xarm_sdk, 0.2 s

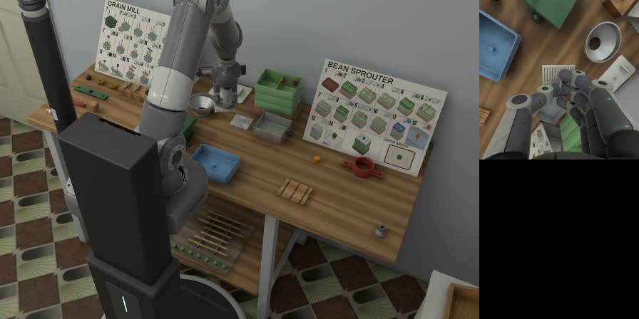R 569 94 157, 10 6 -99, 82 56 11, 0, tips 0 -11 175, 30 8 177, 0 12 179, -30 6 176. Base. Camera -669 -621 1282, 63 33 -70, 48 -87 2
arm.set_servo_cartesian([568.7, 94.0, 157.4, 173.4, 0.3, 124.5])
arm.set_gripper_position(0)
arm.move_thumb(0.0, -10.8, 175.3)
arm.move_index(30.3, 7.6, 176.7)
arm.move_middle(0.0, 11.8, 178.9)
arm.move_ring(-30.3, 5.7, 176.4)
base.move(0.0, 0.0, 0.0)

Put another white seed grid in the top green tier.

arm.set_servo_cartesian([611.9, 62.8, 185.2, 174.9, -0.2, 137.5])
arm.move_thumb(0.0, -5.0, 172.6)
arm.move_middle(0.0, 4.3, 176.7)
arm.move_ring(-30.3, 6.1, 176.8)
